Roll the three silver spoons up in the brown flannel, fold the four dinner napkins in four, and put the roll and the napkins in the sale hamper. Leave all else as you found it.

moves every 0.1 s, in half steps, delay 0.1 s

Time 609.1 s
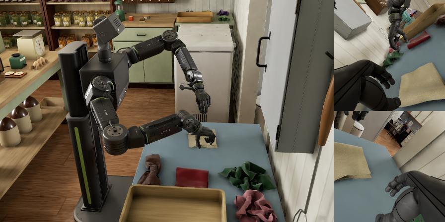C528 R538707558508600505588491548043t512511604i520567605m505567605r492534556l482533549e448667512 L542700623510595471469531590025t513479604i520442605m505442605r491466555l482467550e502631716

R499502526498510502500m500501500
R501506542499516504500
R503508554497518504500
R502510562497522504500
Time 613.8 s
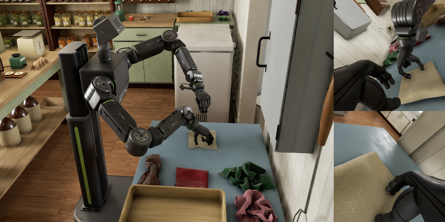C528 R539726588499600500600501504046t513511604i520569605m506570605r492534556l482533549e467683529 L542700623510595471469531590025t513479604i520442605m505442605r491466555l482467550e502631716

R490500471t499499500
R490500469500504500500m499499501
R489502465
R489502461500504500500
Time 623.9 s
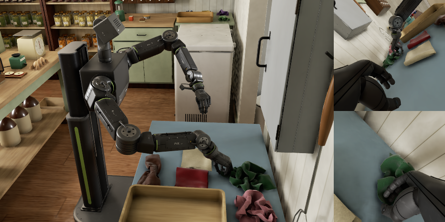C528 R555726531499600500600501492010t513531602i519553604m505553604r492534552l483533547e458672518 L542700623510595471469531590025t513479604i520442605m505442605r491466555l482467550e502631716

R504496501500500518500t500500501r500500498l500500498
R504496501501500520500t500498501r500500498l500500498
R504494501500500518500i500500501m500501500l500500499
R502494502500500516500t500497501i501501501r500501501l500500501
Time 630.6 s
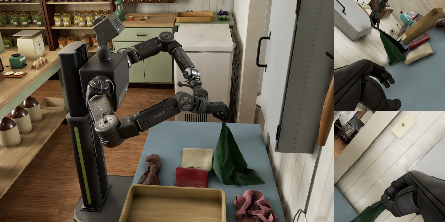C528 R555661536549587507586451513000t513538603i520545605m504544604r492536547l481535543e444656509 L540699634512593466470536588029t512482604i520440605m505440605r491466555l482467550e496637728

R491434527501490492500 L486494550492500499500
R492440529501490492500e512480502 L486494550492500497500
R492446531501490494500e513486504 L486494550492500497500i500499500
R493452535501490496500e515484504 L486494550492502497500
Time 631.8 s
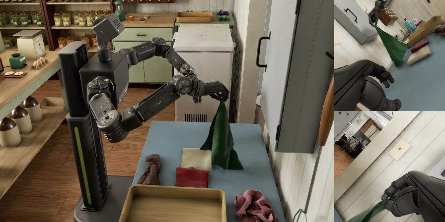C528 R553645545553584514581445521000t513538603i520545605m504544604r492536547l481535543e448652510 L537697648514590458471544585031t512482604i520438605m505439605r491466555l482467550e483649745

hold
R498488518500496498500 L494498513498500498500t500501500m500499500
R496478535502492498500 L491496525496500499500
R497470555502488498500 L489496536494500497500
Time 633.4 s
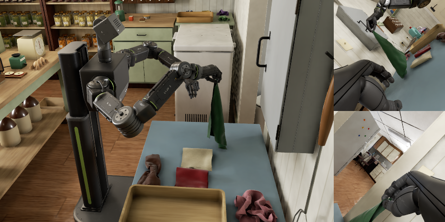C528 R551639579551582525573443537000t513538603i519545605m504544604r492536547l481535543e460651516 L532696661518583447473556579034t513484604i520437605m505437605r491466555l482467550e469656754

R474512580500486502500 L484498520490500497500
R472512576500486502500 L487498522490500497500
R471512572500488502500 L486498520490500497500t500501500m500499500
R470514566498488502500 L486498520492502497500
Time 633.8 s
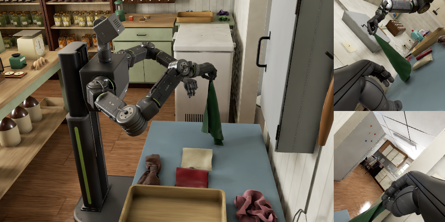C528 R547641591548583529571444543000t513538603i519545605m504544604r492536547l481535543e464651518 L530696665519580443474560576036t513485604i520436605m505436605r491466555l482467550e465658756

R470516562498488502500 L486498518492502497500i500499500
R470520560498488502500 L486498518492500497500
R469524558500490500500 L486498518492500497500
R467528559500490502500 L486498518492500497500
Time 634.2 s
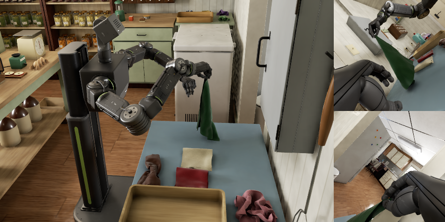C528 R543643601545584531569445547000t513538603i519545605m504544604r492536547l481535543e467652520 L528695667520577440475564573037t513486604i520436605m505435605r491466555l482467550e461658757

R465532559500490502500 L488498516492500497500t500501500
R465532557498490502500 L490498513494500497500
R465532553498490502500 L489500511494500497500m500499500
R466532549498492502500 L489498511494500497500
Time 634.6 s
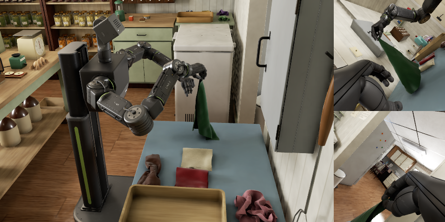C528 R538648610543584533567446551000t513538603i519545605m504544604r492536547l481535543e470654523 L527695670521574436476567570038t512486604i520435605m505435605r491466555l482467550e458658758

R468532547498492502500 L489498509494500497500i500499500
R471530540 L491498509
R474526536500494500500 L491500507496500499500t500501500
R477522527500494500500 L493500505
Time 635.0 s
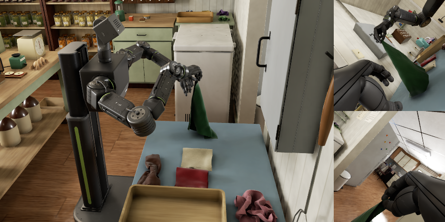C528 R533653617541585534566447554000t513538603i519545605m504544604r492536547l481535543e472656525 L525695671522572434477569568039t512486604i520435605m505435606r491466555l482467550e457657759

R483518520 L494500503496500499500
hold
hold
L498498500500500500500
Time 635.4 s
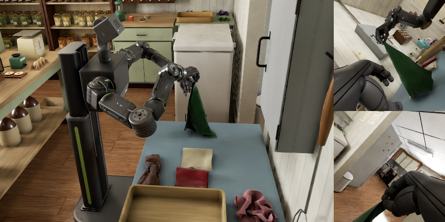C528 R531656620540585534564447555000t513538603i519545605m504544604r492536547l481535543e473658526 L525695672523571433477571567040t512487604i520435605m505435606r491466555l482467550e456657759

hold
hold
hold
hold
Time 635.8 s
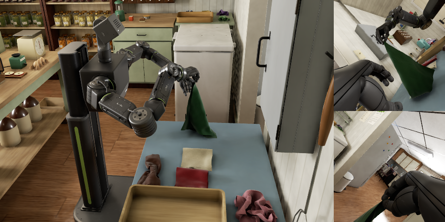C528 R531656620540585534564447555000t513538603i519545605m504544604r492536547l481535543e473658526 L525695672523571433477571567040t512487604i520435605m505435606r491466555l482467550e456657759

hold
L497498496
R497500496
hold
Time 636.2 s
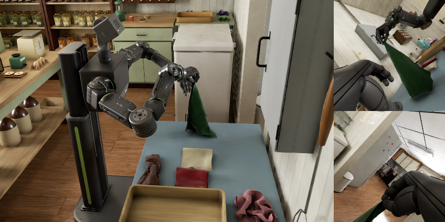C528 R531656620540585534564447555000t513538603i519545605m504544604r492536547l481535543e473658526 L525695672523571433477571567040t512487604i520435605m505435606r491466555l482467550e456657759

L497498496
hold
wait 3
R498496498500506502500
R497494496498512502500
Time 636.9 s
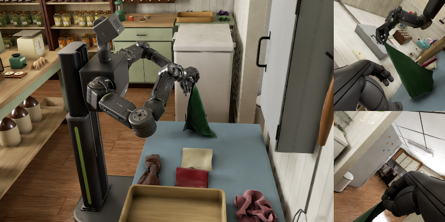C528 R531656620540585534564447555000t513538603i519545605m504544604r492536547l481535543e473658526 L525695672523571433477571567040t512487604i520435605m505435606r491466555l482467550e456657759

R499490494498520502500
R501488492498526502500
R501488492498532502500
R501488490498536502500e518478518
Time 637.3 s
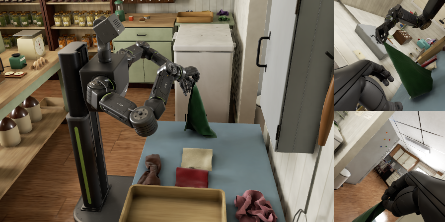C528 R531655619542586530569448550000t513538603i519545605m504544604r492536547l481535543e474657527 L525695672523571433477571567040t512487604i520435605m505435606r491466555l482467550e456657759

R503486490498540502500e521462519
R503484490499542504500e523452521
R503486490499544504500e521438523
R503486490499546504500e522430529
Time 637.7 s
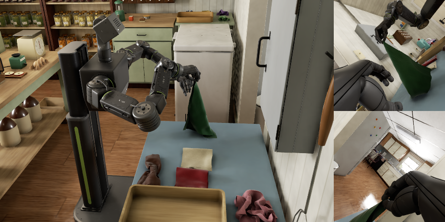C528 R532654618545587521579450536000t513538603i519545605m504544604r492536547l481535543e477653530 L525695672523571433477571567040t512487604i520435605m505435606r491466555l482467550e456656759

R503486490499546504500e510390527
R503486492499546504500e496352529
R504486487499546504500e481328537
R504488485499546504500e472330548
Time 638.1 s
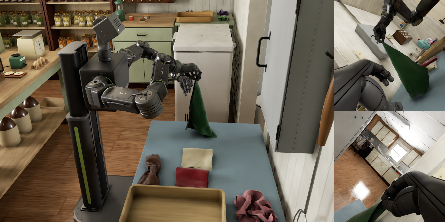C528 R533652616547588510586452517000t513538603i519545605m504544604r492536547l481535543e480639534 L525695672523571433477571567040t512487604i520435605m505435606r491466555l482467550e456657759

R506488483499544504500e467346557
R504490485501542504500e466366565
R504492485501540504500e469386569
R504494487501540504500e471402572
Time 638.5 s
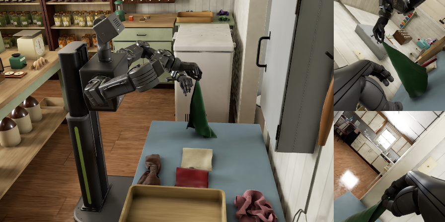C528 R534651614546589499589454497000t513538603i519545605m504544604r492536547l481535543e475614542 L525695672523571433477571567040t512487604i520435605m505435606r491466555l482467550e456656759

R504494487501540504500e474416576
R503494490501540504500e474426578
R503494490501540504500e476434580
R503494490501540504500e476442582
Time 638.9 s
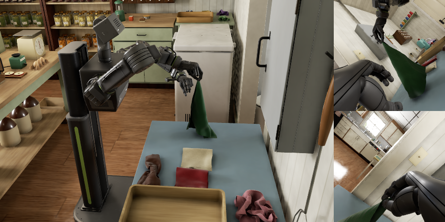C528 R535650613542590490587456478000t513538603i519545605m504544604r492536547l481535543e471600552 L525695672523571433477571567040t512487604i520435605m505435606r491466555l482467550e456657759

R505496489503540504500e478450581
R505496489503540504500e480458579
R503496490503538504500e482466577
R503496490502538502500e484472575
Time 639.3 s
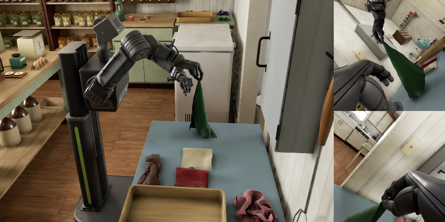C528 R536650611537591482582459460000t513538603i519545605m504544604r492536547l481535543e468592564 L525695672523571433477571567040t512487604i520435605m505435606r491466555l482467550e456657759

R503496490500536502500e485478573
R503496492500534502500e487482570
R503496492503532504500e490488564
R503498492503530504500e492490560
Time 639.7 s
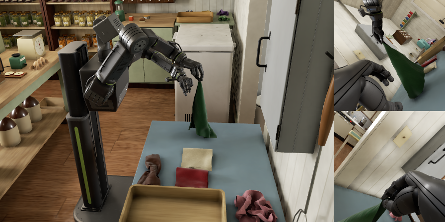C528 R536650609532592476573460445000t513538603i519545605m504544604r492536547l481535543e465588575 L525695672523571433477571567040t512487604i520435605m505435606r491466555l482467550e456657759

R501498492503526504500e493494551
R501498494502524502500e494496547
R499498496500518502500
R499498496500514500500e498502531
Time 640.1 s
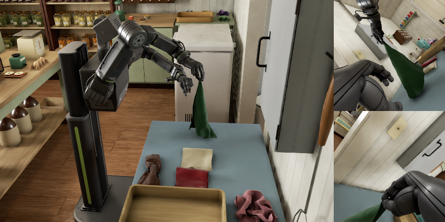C528 R537649608526593473565462434000t513538603i519545605m504544604r492536547l481535543e463586583 L525695672523571433477571567040t512487604i520435605m505435606r491466555l482467550e456657759

R499498496
R499498496500506500500
R497498496
hold
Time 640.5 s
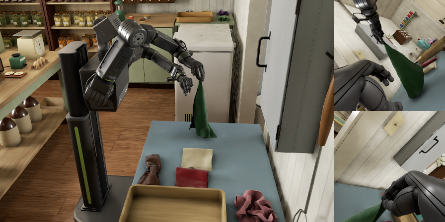C528 R537649608525593472561462430000t513538603i519545605m504544604r492536547l481535543e463587587 L525695672523571433477571567040t512487604i520435605m505435606r491466555l482467550e456657759

hold
R496490501
R496480501500500498500e489492508
R494468503e481488511
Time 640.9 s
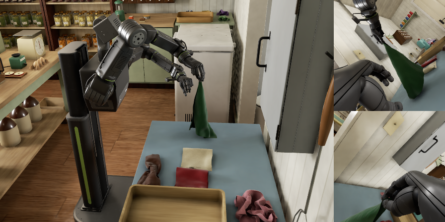C528 R537649608524593471560463429000t513538602i519545605m504544604r492536547l481535543e463587587 L525695672523571433477571567040t512487604i520435605m505435606r491466555l482467550e456657759

R494458503497498496500e478486515
R493452505e474486516
R493448505496500497500e472486518
R493446505496500497500e472486520
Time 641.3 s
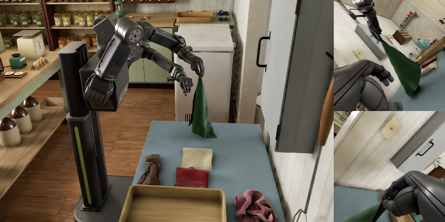C528 R537643609526592471560461430000t513538603i519545605m504544604r492536547l481535543e460584589 L525695672523571433477571567040t512487604i520435605m505435606r491466555l482467550e456657759

R493444507e472488520
R493446505497500496500e474488519
R493448505497500496500e474490518
R492454503497500496500e478492517
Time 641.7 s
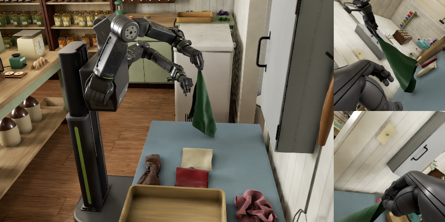C528 R536635610527591469559459431000t513538603i519545605m504544604r492536547l481535543e455582591 L525695672523571433477571567040t512487604i520435605m505435606r491466555l482467550e456657759

R493460505497500496500e482494516
R494470503e488496514
R496478503498500498500
R496486499
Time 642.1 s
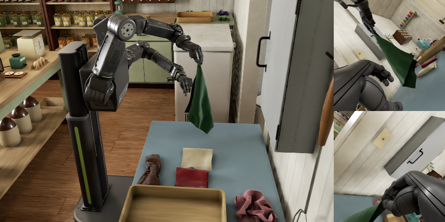C528 R535629611528590468559457431000t513538603i519545605m504544604r492536547l481535543e452581593 L525695672523571433477571567040t512487604i520435605m505435606r491466555l482467550e456657759

R498492498 L498500498
hold
hold
hold
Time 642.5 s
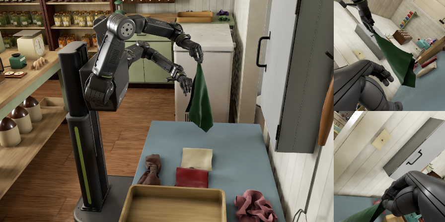C528 R535628611529590467559456432000t513538603i519545605m504544604r492536547l481535543e451581594 L525695672523571433477571567040t512487604i520435605m505435606r491466555l482467550e456657759

hold
hold
hold
hold
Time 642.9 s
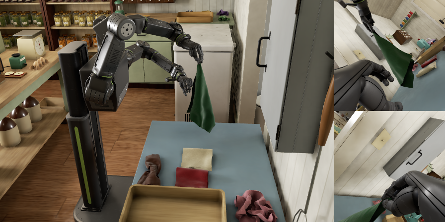C528 R536628611529590467559456432000t513538603i519545605m504544604r492536547l481535543e451581594 L525695672523571433477571567040t512487604i520435605m505435606r491466555l482467550e456657759

hold
hold
hold
hold
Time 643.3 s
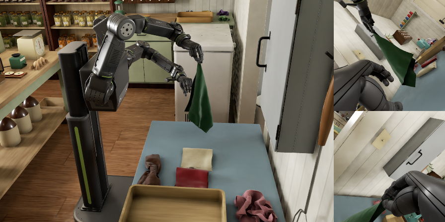C528 R536628611529590467559456432000t513538603i519545605m504544604r492536547l481535543e451581594 L525695672523571433477571567040t512487604i520435605m505435606r491466555l482467550e456657759

hold
hold
hold
hold
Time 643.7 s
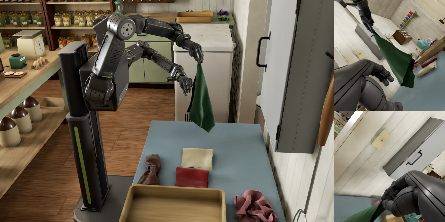C528 R536628611529590467559456432000t513538603i519545605m504544604r492536547l481535543e451581594 L525695672523571433477571567040t512487604i520435605m505435606r491466555l482467550e456657759

hold
hold
hold
hold
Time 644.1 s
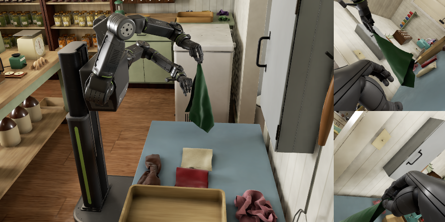C528 R536628611529590467559456432000t513538603i519545605m504544604r492536547l481535543e451581594 L525695672523571433477571567040t512487604i520435605m505435606r491466555l482467550e456657759

hold
hold
hold
hold
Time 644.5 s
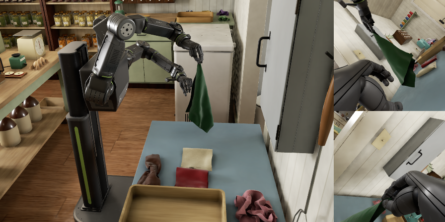C528 R536628611529590467559456432000t513538603i519545605m504544604r492536547l481535543e451581594 L525695672523571433477571567040t512487604i520435605m505435606r491466555l482467550e456657759

hold
hold
hold
hold
hold
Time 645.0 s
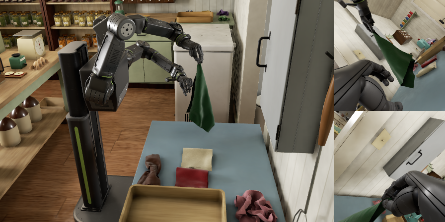C528 R536628611529590467559456432000t513538603i519545605m504544604r492536547l481535543e451581594 L525695672523571433477571567040t512487604i520435605m505435606r491466555l482467550e456657759

hold
hold
hold
hold
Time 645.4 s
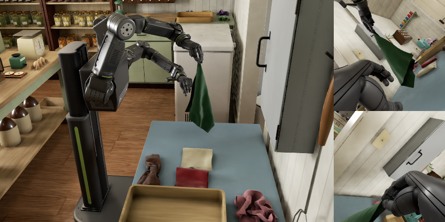C528 R536628611529590467559456432000t513538603i519545605m504544604r492536547l481535543e451581594 L525695672523571433477571567040t512487604i520435605m505435606r491466555l482467550e456657759

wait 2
R496506499
R496514501500498500500
R496524503e512506496
R497532504500496500500e517508494
R497536504500496500500e521508491
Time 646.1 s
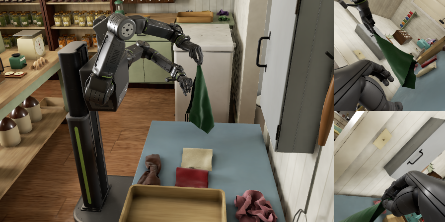C528 R535630611529590467559456432000t513538603i519545605m504544604r492536547l481535543e451581594 L525695672523571433477571567040t512487604i520435605m505435606r491466555l482467550e456657759

R495540507500494500500e521508493
R495538511500492500500e521508493
R492536519500490500500e520510495
R491534527500488500500e522512499
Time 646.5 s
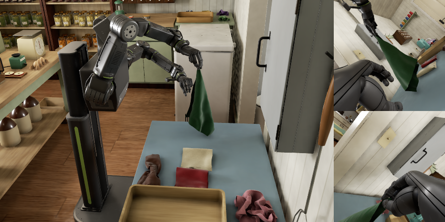C528 R535636613530590468561456434000t513538603i519545605m504544604r492536547l481535543e454582593 L525695672523571433477571567040t512487604i520435605m505435606r491466555l482467550e456657759

R490534534500488500500e520512501
R489534540500486500500e523512503
R489534542502484500500e521512505
R490530544502482500500e521512505
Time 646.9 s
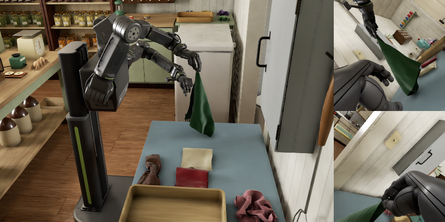C528 R534641618532590470565456439000t513538603i519545605m504544604r492536547l481535543e457584592 L525695672523571433477571567040t512487604i520435605m505435606r491466555l482467550e456657759

R489530542502482500500e519514506
R489526540500484500500e519514506
R487526536500484500500e519514506
R487526536500486500500e519512506
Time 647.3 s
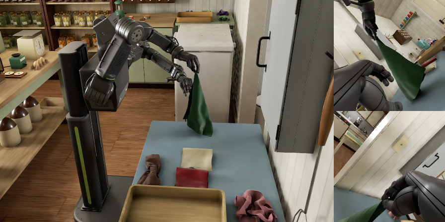C528 R533646625534590473571456445000t513538603i519545605m504544604r492536547l481535543e460585593 L525695672523571433477571567040t512487604i520435605m505435606r491466555l482467550e456657759

R487524536502486500500e519512506
R487524536502484500500e519514508
R488524534500484500500e517514508
R488524534500484500500e517514508
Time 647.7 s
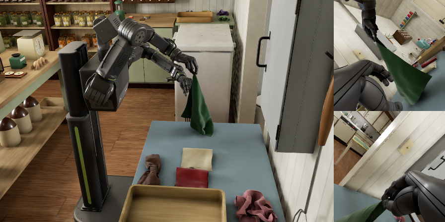C528 R532650631536590476575456450000t513538602i519545605m504544604r492536547l481535543e462587594 L525695672523571433477571567040t512487604i520435605m505435606r491466555l482467550e456657759

R488522532500486500500e517514508
R488520528500488500500e515512508
R489516526502488500500e513512506
R490512519e511510507
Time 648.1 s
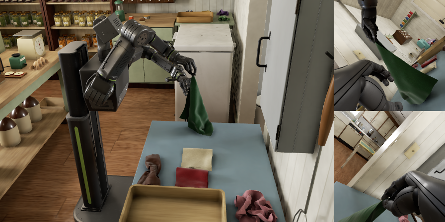C528 R530653636538590478578456456000t513538602i519545605m504544604r492536547l481535543e465589595 L525695672523571433477571567040t512487604i520435605m505435606r491466555l482467550e456657759

R492508515502492500500e509508505
R495504509e507506505
Re504504503
hold
